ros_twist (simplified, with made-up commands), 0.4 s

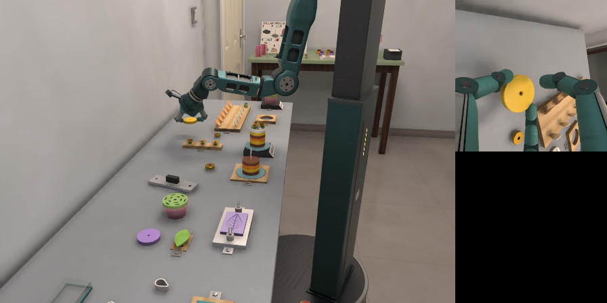R 490 124 90, 56 -53 -63, -37 -84 39, 50, tips 0 -37 153, 19 11 149, -35 20 153. Base. Camera -411 1268 560, 49 -78 -40, -85 -53 -1

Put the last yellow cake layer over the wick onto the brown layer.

twist: {linear: {x: -0.068, y: 0.180, z: 0.035}, angular: {x: 0.01, y: 0.00, z: 1.04}}
gripper: {position: 0.036}
thumb: {thumb_x: 0.000, thumb_y: 0.000, thumb_z: 0.000}
index: {index_x: 0.000, index_y: 0.000, index_z: 0.000}
middle: {middle_x: 0.000, middle_y: 0.000, middle_z: 0.000}
cmd_vel: {linear: {x: 0.000, y: 0.000}, angular: {z: 0.000}}
